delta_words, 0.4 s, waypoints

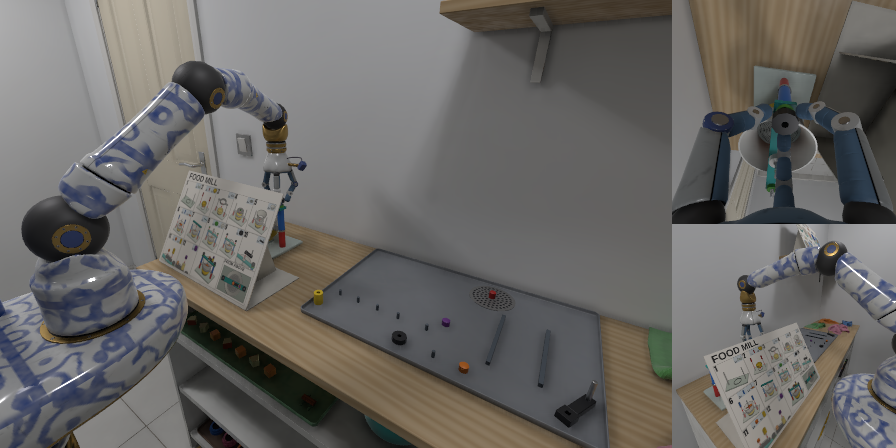R -178 321 990, 0 100 0, -84 0 -54, 34, tips 0 -24 147, 21 12 147, -23 13 147. Base. Camera 504, 0 38 92, 100 0 0

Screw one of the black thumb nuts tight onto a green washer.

R left 1 up 1 ccw 1 close 22t500514495i482491492m516490493 B500500500
